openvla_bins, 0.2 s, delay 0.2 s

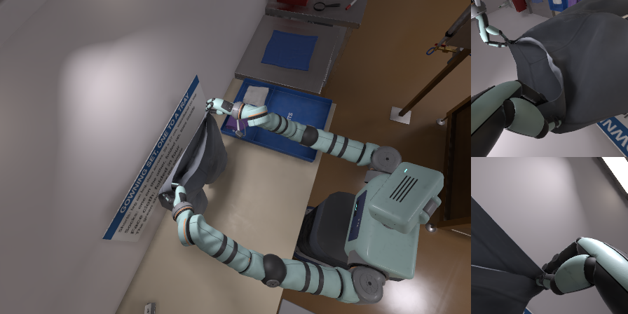R -106 -184 865, -67 -2 75, -64 -50 -58, 0, tips 16 34 105, 18 41 105, 4 36 104. L -238 123 757, -86 1 51, -24 88 -41, 0, tips 15 -37 103, 18 -48 106, 3 -42 104. Base. Camera 1213, -10 -38 -92

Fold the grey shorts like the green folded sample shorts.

132 129 132 129 128 129 0 128 128 128 128 128 128 128 128 128 131 131 134 115 129 134 0 128 128 128 128 128 128 128 128 128 128 128 128
